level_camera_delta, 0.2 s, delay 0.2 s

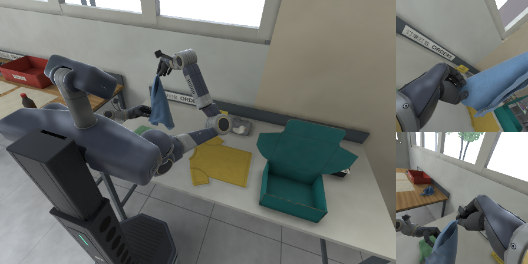R -173 451 942, -48 85 20, -22 -34 91, 0, tips 14 43 125, 22 50 126, 4 48 126, -12 47 121, -28 49 110. L -244 717 960, 95 13 -29, -30 0 -96, 15, tips 15 -32 125, 21 -62 125, 4 -62 126, -13 -63 122, -28 -64 109. Base. Camera 923, 2 66 75, 100 -4 0

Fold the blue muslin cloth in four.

R500500500t502509497i499495498m500496498r500501500l500501500 L500501500t500500500i499499501m500500500r500500500l500499500 B500500500
